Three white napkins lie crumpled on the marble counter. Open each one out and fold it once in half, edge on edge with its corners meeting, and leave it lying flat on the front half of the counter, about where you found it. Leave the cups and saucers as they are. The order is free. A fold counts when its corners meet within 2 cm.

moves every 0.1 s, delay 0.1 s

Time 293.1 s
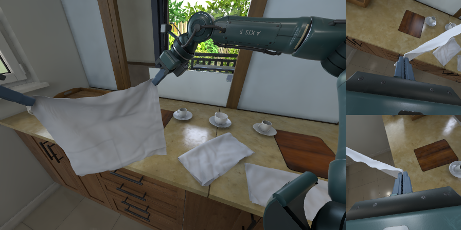C530 R482536372437572530544501590002e583506322 L408537331514574565598500479002e377512226 E475531

hold
hold
hold
hold
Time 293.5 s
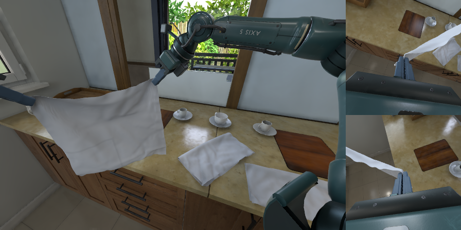C530 R482536372437572530544501590002e583506322 L408537331514574565598500479002e377512226 E475531

hold
hold
hold
hold
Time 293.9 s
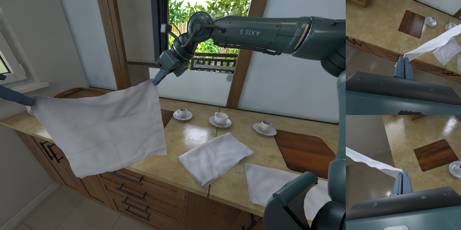C530 R482536372437572530544501590002e583506322 L408537332514574565598500479002e377512226 E475531

hold
hold
hold
hold
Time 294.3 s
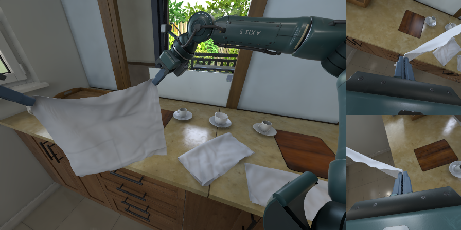C530 R482536372437572530544501590002e583506322 L408537332514574565598500479002e377512226 E475531

hold
hold
hold
R500502501 L500504501
R500505502500500499500 L500508502499500500500
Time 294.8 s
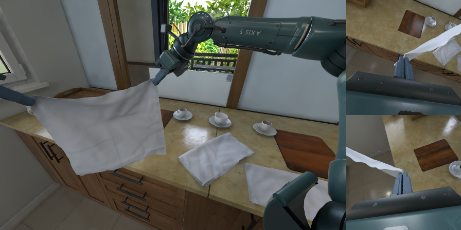C530 R482536372437572530544501590002e583506322 L408537332514574565598500479002e377512226 E475531

R501509504 L500515504498500500500
R501511506500500499500 L501520506498500501500e501501507
R502514508499500499500 L503525508498500501500e502500509
R504515510499501498500 L505526510497500500500
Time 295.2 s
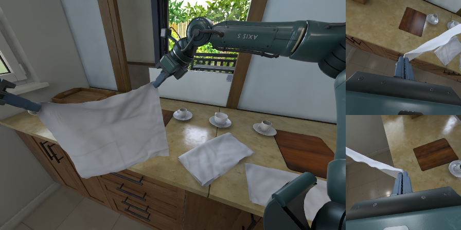C530 R483539373438573530544500590002e583507322 L409543333514576564598500479002e377512228 E475531

R508514514 L509523514498500500500
R513511517500501499500 L513516518
R520507521500503500500 L519509521
R525504523500504500500 L524504524502500500500
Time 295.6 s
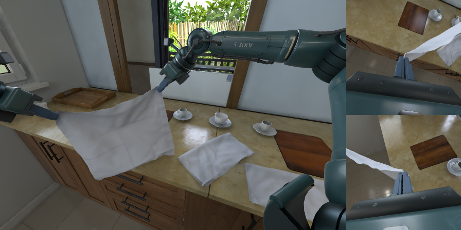C530 R486545379440574530545500589002e583510324 L412553339513578561598500479002e379513235 E475531

R527504525500503500500 L526501526503500499500
R528503526500503500500 L527500527503499499500
R528502526500504500500 L527500527502499499500e520492527
R528503525500504500500 L527499527503500499500
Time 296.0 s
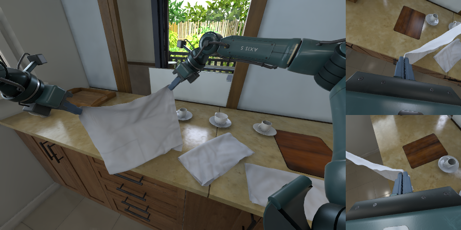C530 R499547392442574534550500586002e587515324 L425554352514576564598500480002e387510250 E475531

R528503525500504500500 L527499527503500500500
R528503526500504500500e502504501 L526500527503500500500
R527503526500504500500e499502502 L525500528503499499500
R525504526501504500500 L524501528503499499500
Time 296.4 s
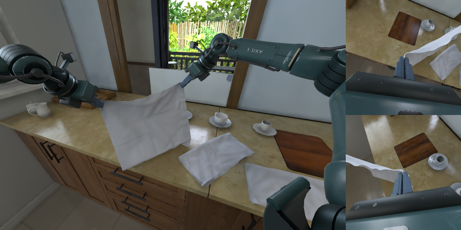C530 R510548402444574536555500584002e588517325 L435554363514573567598500480002e394509259 E475531

R518507527501504501500 L517502529505499499500
R511510527501505501500 L509504529506498499500
R502512525502506501500 L501506527506497499500
R497512521502506502500 L496506524506497499500
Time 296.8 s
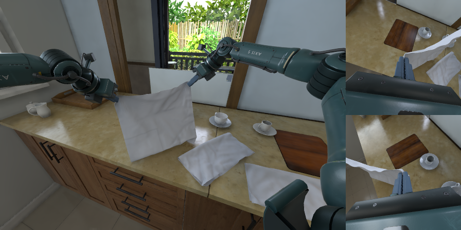C530 R518551413446574541560500580002e586520327 L442555376513569571598500482002e402512269 E475531

R496509515502504502500 L494504518505498499500
R496506510502503502500 L495503511503498499500
R497503505 L497501505502499499500
hold
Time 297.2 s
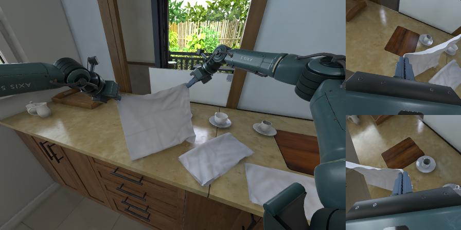C530 R517556421447571546566500575002e582522330 L441557384511563577599500485002e405516273 E475531

L499500500
hold
hold
hold
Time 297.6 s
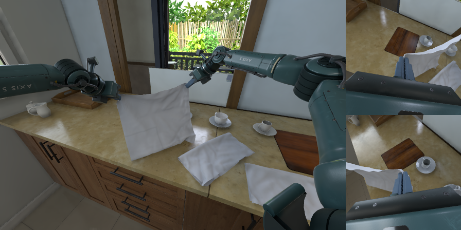C530 R517556421447571547566500575002e582522330 L440557384512563577599500485002e405516273 E475531

hold
hold
hold
hold
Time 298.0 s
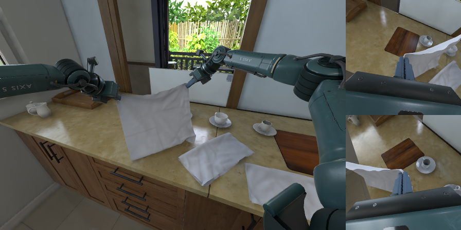C530 R517556421447571547566500575002e582522330 L440557384512563577599500485002e405516273 E475531

hold
hold
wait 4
R499496497 L499496498
R498491494 L497491496499500500500
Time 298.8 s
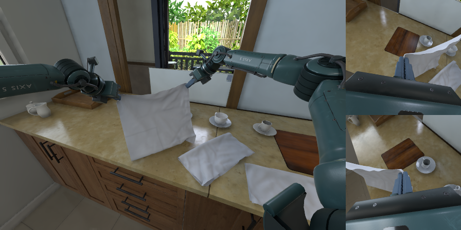C530 R517556421447571547566500575002e582522330 L440557384512563577599500485002e405515272 E475531

R497484490500499500500 L495483493499501500500
R495479485500498500500 L493477490499502501500
R493474480500498500500 L491472487498503501500
R490471475499497500500 L488469484497503500500
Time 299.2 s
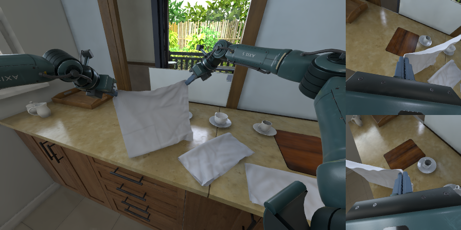C530 R515550417446570546564500576002e584519328 L438550381512564576599500484002e403513270 E475531

R487472471499497500500e507485488 L484471483498503500500
R485477467500497500500 L481475482498503500500
R483484463500496500500 L478482482498503500500
R482490461500496500500 L477488483499503501500
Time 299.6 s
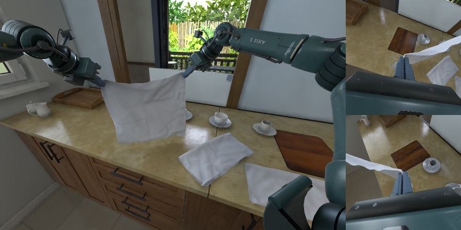C530 R510538404444570543561500579002e587514323 L432538374515566573598500480002e398510263 E475531

R481494459500496500500 L475494483
R479496458500496500500 L474497482499502500500
R479497457500495501500e507494491 L473497482499503500500e484503481
R479498457500495501500 L474499483499503500500
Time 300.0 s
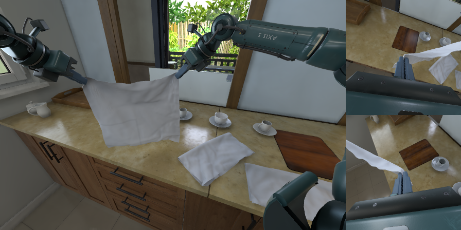C530 R501535386441570540556500583002e592512319 L421534366517568572597500476002e390511255 E475531

R479500457500496500500 L475499484500503500500
R479501458500497500500 L476500485500504500500
R479502458500497500500 L478502485499504500500
R480503458500497500500e498496499 L479504486499504500500
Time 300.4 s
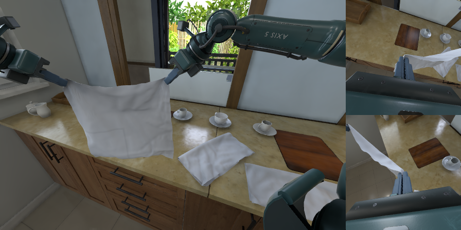C530 R491534364438570537551500586002e593508316 L408534358521568570596500471002e383515246 E475531

R480505458500497500500e496496501 L481505486499505500500
R480507458499497500500e493491499 L482506487500505500500
R479506458 L483506488500505500500
R480506458500498500500 L483506488499505500500
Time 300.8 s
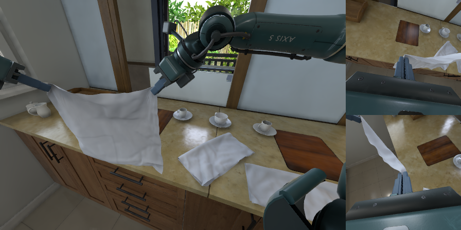C530 R482537346437570534548500588002e590503315 L400536351526569568593500464002e378519241 E475531

R482509461500497500500 L484509489499505501500
R484512466 L487512490499505501500
R487516475 L489516493
R490520481499499499500e486490500 L492520495499502500500
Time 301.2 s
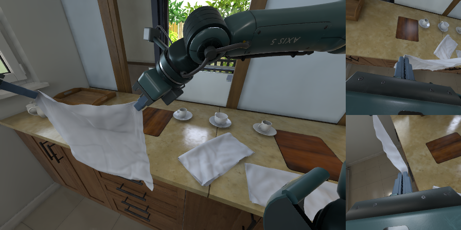C530 R475541329436570532545500589002e584498315 L394541347531570565590500457002e376523238 E475531

R495525489499499498500e488494502 L495526497498502501500
R498528496499499498500e490499506 L498529500497501501500
R500531499499499498500 L499530501498500501500
R500530501499500498500 L500529501498500501500
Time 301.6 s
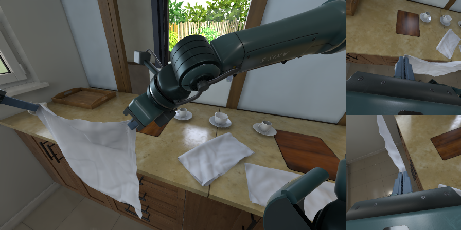C530 R472553325438572530544500590002e579497317 L392552346531572562590500456002e374527237 E475531

R500525501499500498500 L500526500498500501500
R500520500 L500521501
R501514500500500499500 L501514501499500501500
R501509500 L501509500
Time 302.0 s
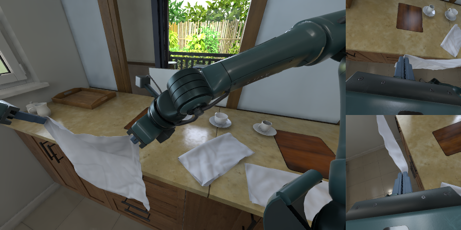C530 R472562325439574530544500590002e576499320 L392562346530574561590500456002e374530238 E475531

R500504500
R500501500
hold
L500500500
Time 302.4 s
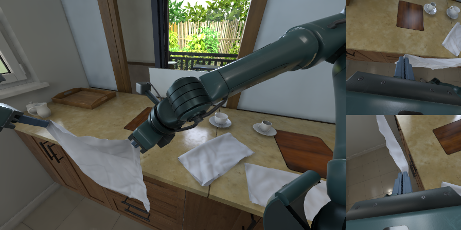C530 R473565325440574530544500590002e575499321 L392565346530574560590500456002e374531238 E475531

hold
hold
hold
hold
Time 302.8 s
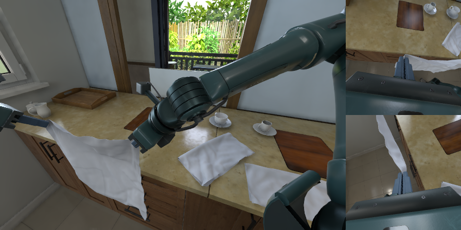C530 R473565325440574530544500590002e575499321 L392565346530574560590500456002e374531238 E475531

hold
hold
hold
hold
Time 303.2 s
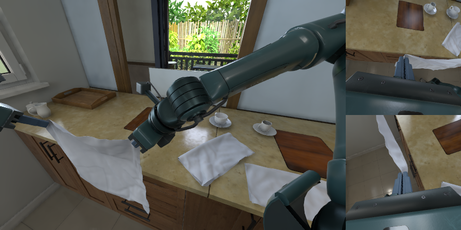C530 R473565325440574530544500590002e575499321 L392565346530574560590500456002e374531238 E475531

hold
hold
hold
hold
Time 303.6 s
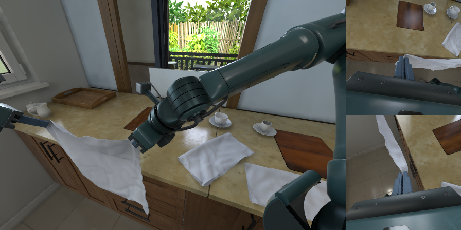C530 R473565325440574530544500590002e575499321 L392565346530574560590500456002e374531238 E475531

hold
hold
hold
hold
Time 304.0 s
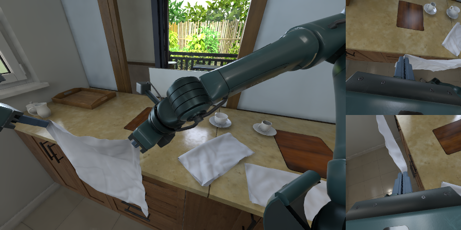C530 R473565325440574530544500590002e575499321 L392565346530574560590500456002e374531238 E475531

hold
hold
hold
hold
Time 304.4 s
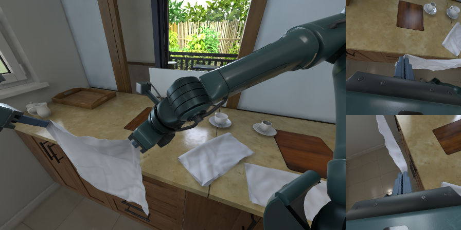C530 R473565325440574530544500590002e575499321 L392565346530574560590500456002e374531238 E475531

hold
hold
hold
hold
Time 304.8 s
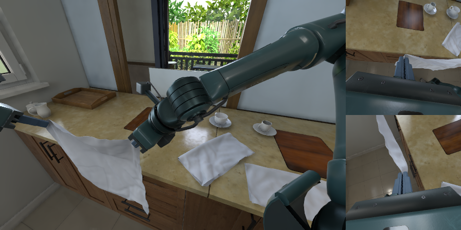C530 R473565325440574530544500590002e575499321 L392565346530574560590500456002e374531238 E475531

hold
hold
hold
hold
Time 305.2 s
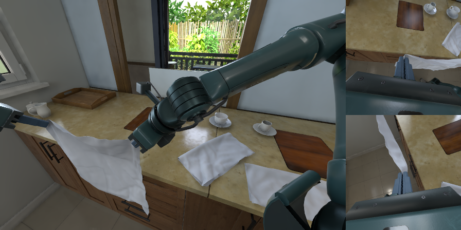C530 R473565325440574530544500590002e575499321 L392565346530574560590500456002e374531238 E475531

hold
hold
R500500504e500498498 L500500503
R500500510499500499500 L500500506501499499500
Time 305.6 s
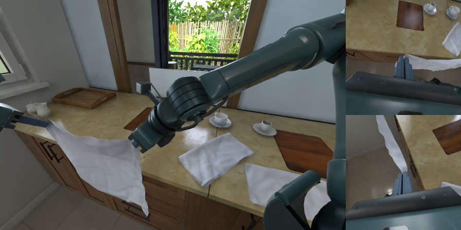C530 R473565326440574530544500590002e575499320 L392565347530574560590500456002e374531238 E475531

R501500517 L500500511502498499500
R501500523 L499500515502497499500e504498508
R501500530500501500500e507516509 L500500519503496499500e505497512
R502501534e506519510 L500500521503495499500
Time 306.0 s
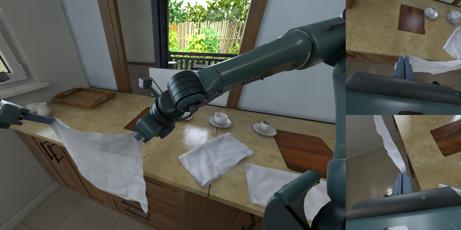C530 R473564334440575529544500590002e577500321 L392564352528572563591500459002e375531241 E475531

R502501536500501499500e504514508 L499501522503495499500
R502500536499501499500e500510506 L499500521504496499500
R501499535 L499499521504496498500
R501500535500501499500 L499499522503495498500
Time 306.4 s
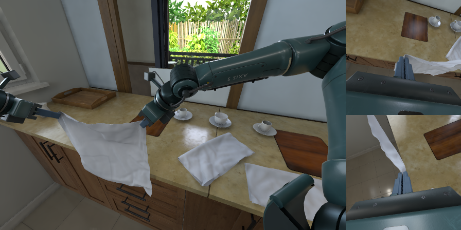C530 R473565352442576530546501589002e578508326 L391564362525568569594500466002e378531249 E475531

R502500536 L500500521503495499500
R501499536500501500500 L500500520504495499500
R501499536500502501500 L500500517504495499500
R501499535501503501500 L500499515503495499500
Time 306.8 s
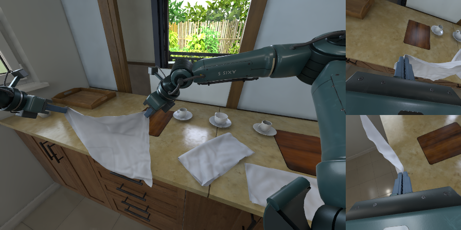C530 R474564366443576530547500588002e576511328 L391564370521564574596500472002e381532254 E475531

R502499535501503501500e492504505 L501499514503495499500
R502499536501503501500 L503499513503495499500
R503499536501503501500 L504499512503495500500
R506499534501503502500 L507499511502495500500
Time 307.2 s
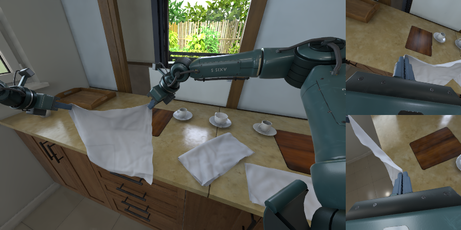C530 R475564382444575534551500586002e573514331 L392564376516560578598500480002e383532257 E475531

R510498533501504502500 L512499511502496499500
R514498532501505502500 L516498511502497499500
R517499531502505501500 L520500511502497500500
R520500530502505501500 L523500510
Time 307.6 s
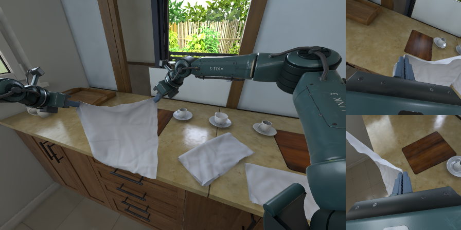C530 R479564396444573538557500582002e572518333 L397563381512558581599500485002e386530261 E475531

R521500530501505502500 L525500510501498500500
R521499530501505502500 L525499510501498500500
R522499529501505501500 L526499511501498500500e516489512
R523499528501505501500 L527500511501498500500e517490513
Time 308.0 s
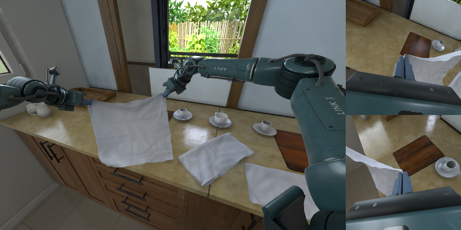C530 R489563410445571544563500578002e573522334 L408563386510556582599500488002e391527266 E475531

R525500526501505502500 L529500510e518490513
R526500525502505501500 L531500509501499500500
R527500524502505501500 L531500509
R527499524501505501500 L531500509500499499500
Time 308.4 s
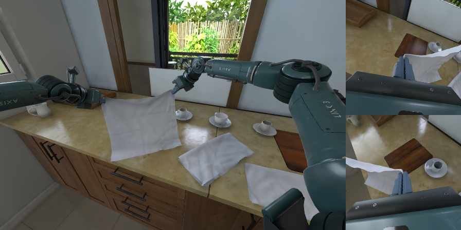C530 R500564421448570549568500573002e573525334 L421563390508555583599501490002e399523271 E475531

R525500521501505501500 L528500509
R520500517501504501500 L524500508501499500500
R514500513 L517500505
R509500508500502500500 L511500503
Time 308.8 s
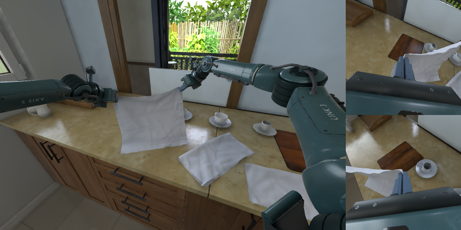C530 R510564431450568553572500569002e573529335 L434563395508554584600500491002e408521277 E475531

R504500504 L505500501
hold
hold
hold
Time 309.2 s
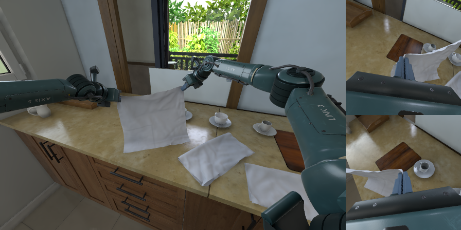C530 R512564432450568553573500568002e573529336 L435563395508554584600500491002e409521278 E475531

hold
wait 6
R500503501501501500500 L499503503501499500500
R499506503501502500500 L498507506502499500500
R499512506501504501500 L497512511504498500500
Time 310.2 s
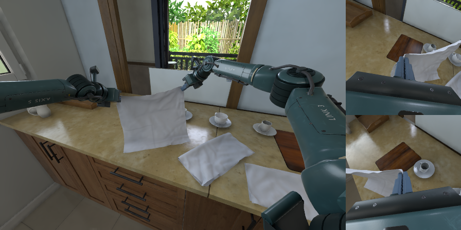C530 R512564432451568554574500567002e573529336 L435564395507554584600500491002e410521278 E475531

R499517509502506501500 L495516516506497500500
R498522512503507502500e493504503 L494522521508496500500e510525511
R498525513503508502500 L492524524510496499500
R498527514503509502500 L492527526510496499500
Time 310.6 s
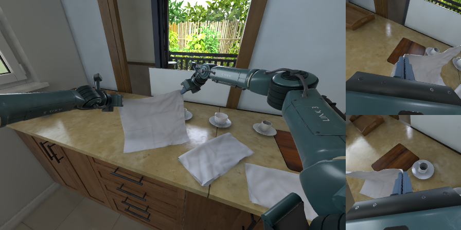C530 R511572436454565561580500560002e570531337 L433572403504545589600501496002e414532283 E475531

R498526514503509502500 L492526525510496500500
R499523512502508502500 L493523522508496500500
R499518509502507501500 L493519517506496499500
R499512506502505501500 L495515511504497500500
